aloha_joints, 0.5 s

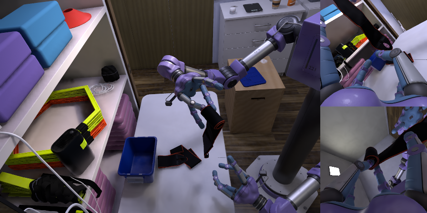R joints 54 14 74 139 -127 -108, 683 -125 547, 0 97 -22, -99 -4 -16, 1, tips 0 -10 182, 116 0 177, 1 10 184, -116 0 177. L joints 31 -3 52 127 -93 18, 705 -31 237, 21 -96 17, -98 -21 0, 24, tips 0 22 179, 146 0 157, 0 -22 179, -146 0 157. Camera 1078 303 1140, -30 -66 -69, -83 54 -15
[0.541, -0.050, 0.900, 2.220, -1.622, 0.309, 0.12, 0.000, 0.022, 0.179, 0.146, 0.000, 0.157, 0.000, -0.022, 0.179, -0.146, 0.000, 0.157, 0.936, 0.249, 1.286, 2.421, -2.224, -1.877, 0.01, 0.000, -0.010, 0.182, 0.116, 0.000, 0.177, 0.001, 0.010, 0.184, -0.116, 0.000, 0.177]

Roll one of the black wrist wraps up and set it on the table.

[0.572, 0.024, 1.012, 2.222, -1.765, 0.060, 0.13, 0.000, 0.022, 0.179, 0.146, 0.000, 0.157, 0.000, -0.022, 0.179, -0.145, 0.000, 0.158, 0.936, 0.249, 1.287, 2.422, -2.224, -1.877, 0.00, 0.000, 0.002, 0.174, 0.116, 0.000, 0.177, 0.000, -0.010, 0.174, -0.116, 0.000, 0.177]
